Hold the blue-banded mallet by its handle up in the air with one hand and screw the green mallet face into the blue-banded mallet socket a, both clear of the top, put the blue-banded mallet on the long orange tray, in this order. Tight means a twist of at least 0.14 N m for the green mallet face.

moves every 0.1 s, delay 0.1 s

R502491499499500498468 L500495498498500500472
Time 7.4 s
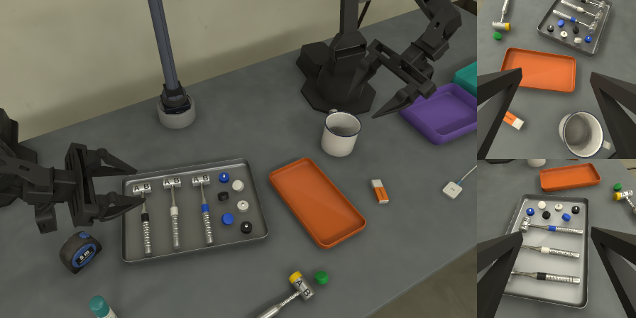C550 R455635351577554534537506407066 L559626392435567465446492584066

R504491503493495497500 L498495494498501498500
R509491508484487497500 L495496486498503495500
R513492514474478496500 L490498478498506492500
R516493519467470496500 L486499473498508489500
R516495520464465495500 L484501471498511486500
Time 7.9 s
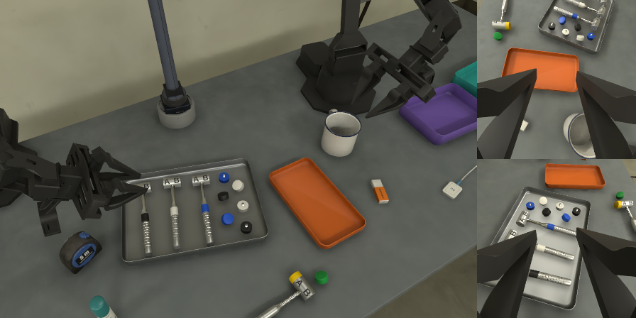C550 R457636354572560536554486417034 L557628388438572468450495586038

R515496518463463495500 L483502469498513483500
R514497516463462495500 L482503469498514481500
R513497514463461494500 L482504470498516480500
R512497514464460494500 L483504471498517480500
R512497513465459494500 L485504472497517480500
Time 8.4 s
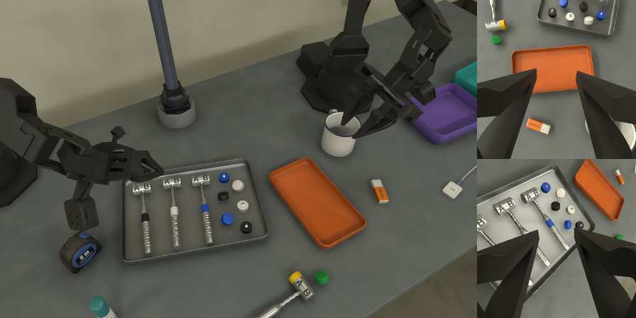C550 R461637360556575536583452471034 L551632378452586480468505595038

R512498513466458494500 L486503472496517480500
R512498513468457494500 L486503472495518480500
R511498512469457494500 L486502472495519480500
R511498511469456495500 L486503472495520480500
R511498510470456495500 L486502473494520480500
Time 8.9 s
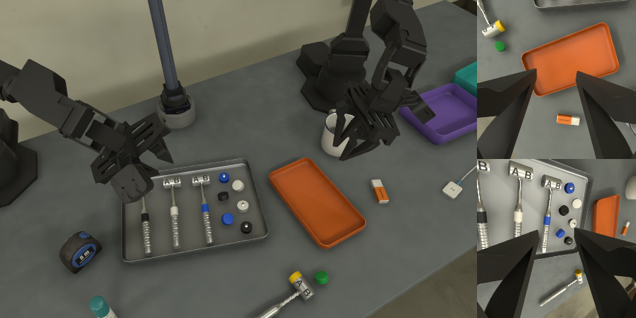C550 R464640364542586530578449536034 L546636369471595486491512599038

R511498510471455495500 L487502473494520481500
R511499510472455495500 L487502473493520481500
R511499509473454496500 L488502473493520482500
R512499509473454496500 L488502473493520482500
R512499508474454497500 L488502473492520482500
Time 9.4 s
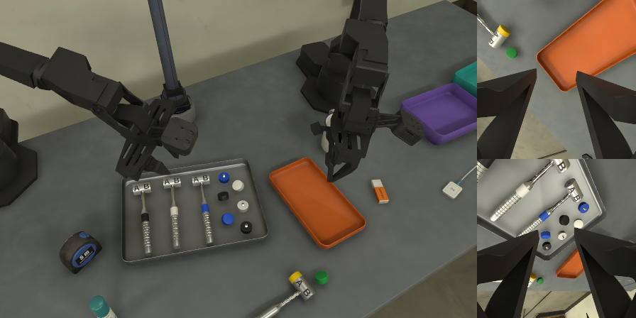C550 R467643368530594518534472590034 L542640359493599486522515596038

R513500508474454497500 L488503472491520483500
R514500507474454498500 L488503472491520483500
R514501507475453498500 L488504472491520483500
R514500507475453499500 L489505472491520483500
R511504506476453500500 L489506471491521484500
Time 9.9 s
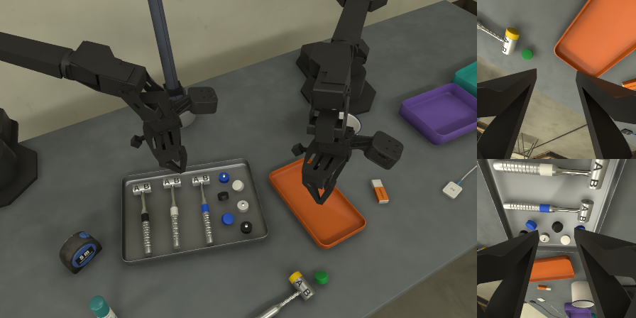C550 R470646371523597502470505595034 L539646350512597478550513586038

R508509506476453502500 L489507471491521484500
R507512505476453503500 L490510471491520485500
R507514505476453505500 L490513471491520485500
R509514505476453505500 L492515474492519486500
R510513504476453506500 L494517477493517487500
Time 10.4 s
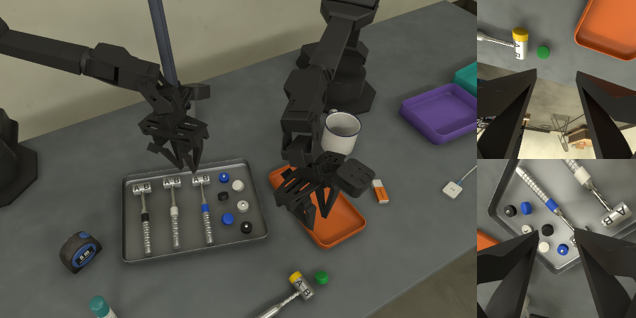C550 R473652372521597485418526551034 L536654341525590466573505568038

R510513503477455506500 L498516478493513491500
R510513502478457506500 L501513478494507495500
R509515500482465505500 L503510480495503498500
R509519498487475503500 L504509483
R507517498492485501500 L504502485
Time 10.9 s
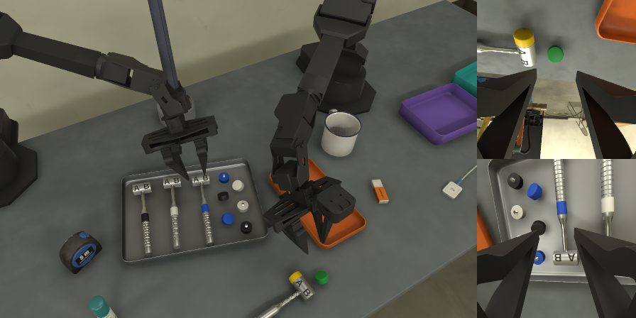C550 R476661373525592470403522486034 L535663333529586457582500557038

R506510499 L503497488
hold
hold
R502496500 L501490493
R501502495499502498500 L503499494497501501500
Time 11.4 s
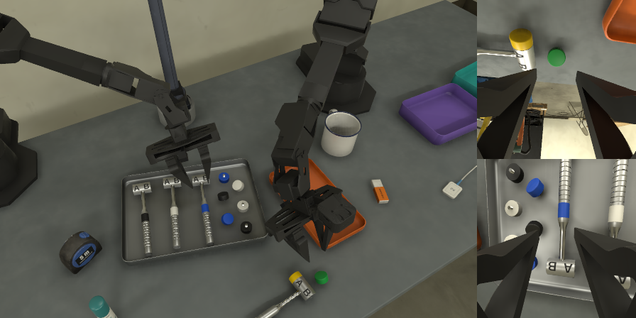C550 R477665372526591469404521480034 L536666332530585457582500557038

R502509489500505498500 L506510495498502500500
R506514485500507497500 L509519493499504499500
R511515481500508496500 L511522490499504499500
R512516482500507496500 L510516484498504499500
R513515485 L508508481497503500500
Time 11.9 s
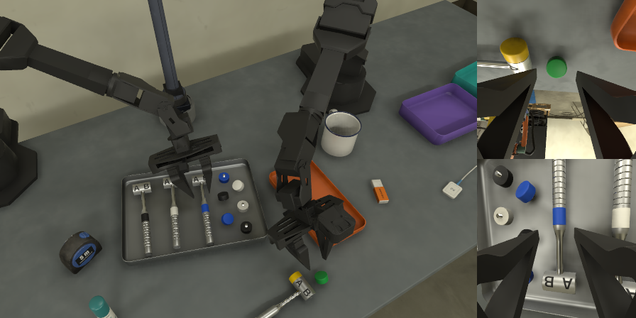C550 R478671369525591468403522487034 L537673330528585456584500554038

R512511489 L506504481496502501500
R511507491 L504498482
R510501493 L503495486
hold
hold
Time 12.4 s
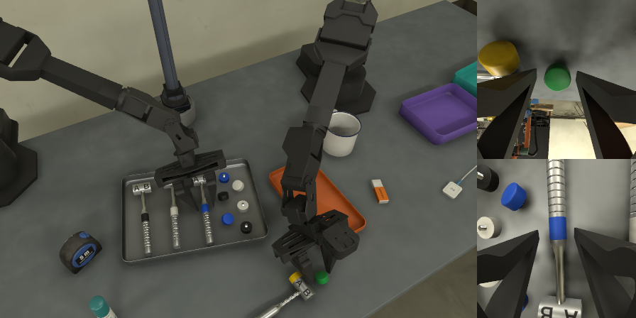C550 R480678366525591467403522489034 L539678327527585455585501552038

hold
R504493495 L501489492
R502496494499501498500 L502490491
L502490491497501501500
R500497495499501499466 L502489492497501501462
hold
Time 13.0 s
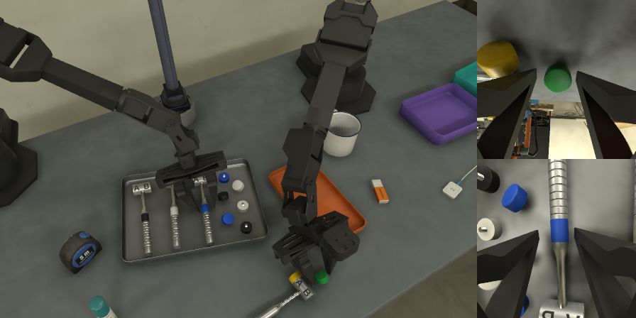C550 R480679365525591467403523488034 L539679326527585455586501552038

R501496496 L501488493
hold
hold
hold
R503490496500501498500 L500484494
R506467495501503495500 L496466496496501501500
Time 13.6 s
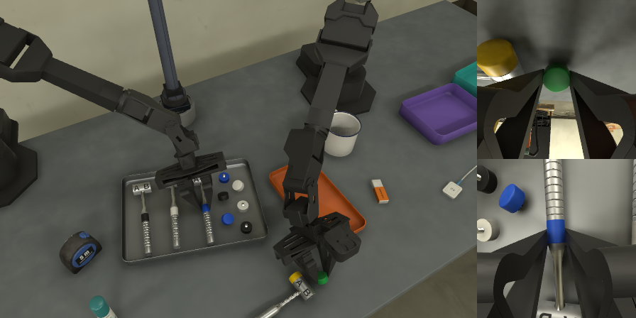C550 R480679365525591467403522488015 L540679326526585454586501551023

R509443495502506491500 L493444499495499503500
R510433495509518485500 L493427501493489512500
R513431496515531479500 L492416501491478521500
R511443497521541478500 L490420504491470529500
R509452496524544479500 L491428507493466532500
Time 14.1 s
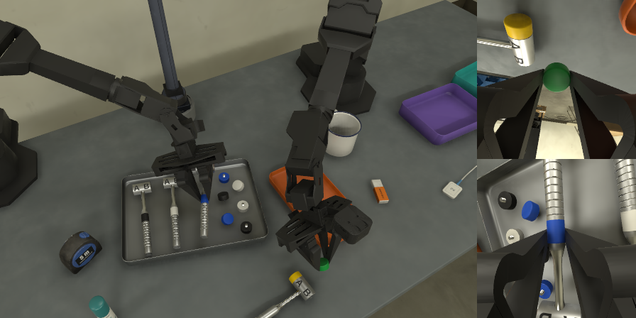C550 R480668365526592471406531512015 L538666328523587457577511563023

R508455496525545480500 L491434509495464533500
R508455496525545480500 L489437510496464534500
R509456497526546481500 L487439511497464534500
R509456498526545482500 L487440511499464534500
R510456498527545482500 L486442512500465534500
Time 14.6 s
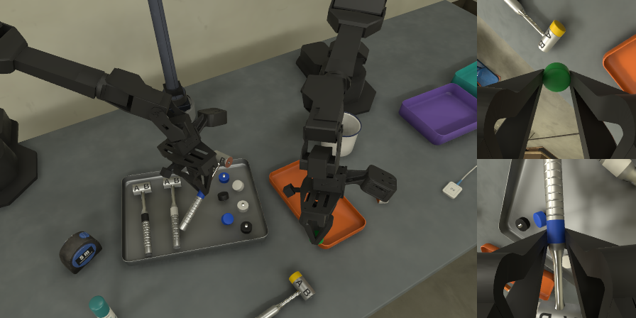C550 R480662365529595485441530575015 L534651334504593464527533590023

R510456498527545482500 L486444513502465533500
R509457497527545484500 L485448516504465533500
R507460497528545485500 L484453519507465532500
R505463498529544487500 L482454520509465533500
R505464497529544488500 L480457521511466533500
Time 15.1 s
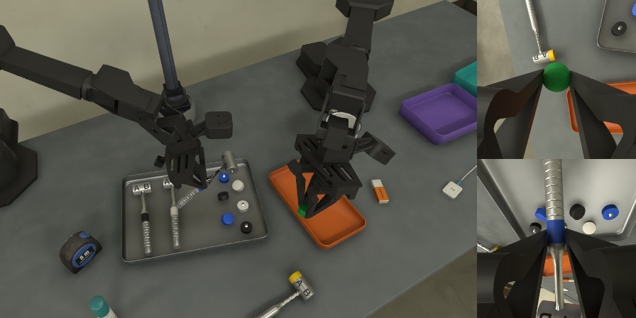C550 R482656366537593500502499600015 L527639340480594471466522592023

R506464497530543489500 L476458521512467533500
R508463497531543489500 L472458521513468532500
R509460496531542489500 L463462523514470532500
R511460494532542490500 L456469524515472531500
R515463491531539491500 L449485520515476528500
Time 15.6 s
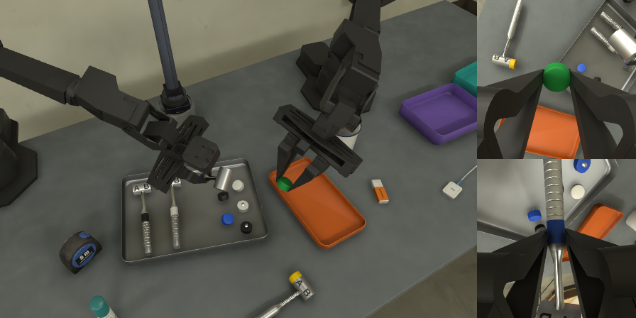C550 R484650366548587513556459572015 L517630348455586476427480565023

R520469489530536492500 L447501515515482523500
R522477488524529492500 L453509508509489515500
R521486488518522493500 L463513501505494509500
R516491491511514495500 L476511498
hold
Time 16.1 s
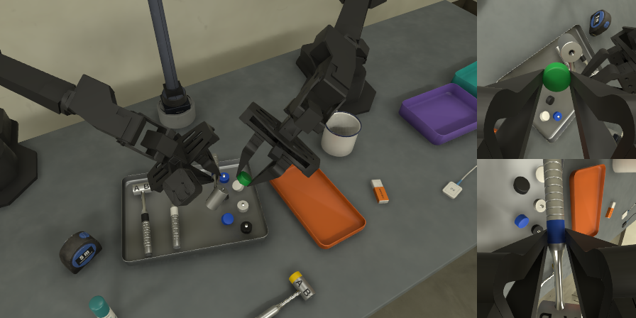C550 R489647363558579520575439524015 L500634352440577478423453544023

hold
R507483495500502495500
R506483495
L497493500
L497491499498499501500
R504482497499500495500 L495481497493499501500
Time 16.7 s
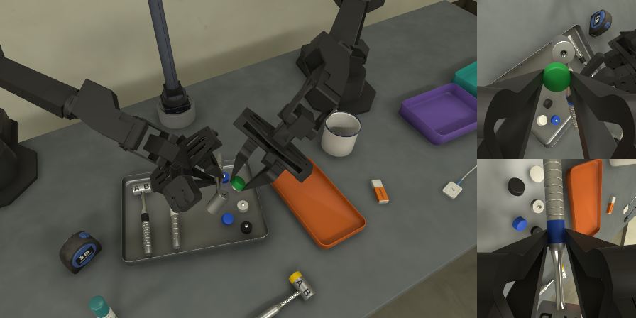C550 R490648363559578520576438518015 L498636352440577479423453543023

R503481499 L492472494488500500500
R502481499498499495500 L488476493487500499500
R502481498 L485481492488501498500
L486484492
L488487493
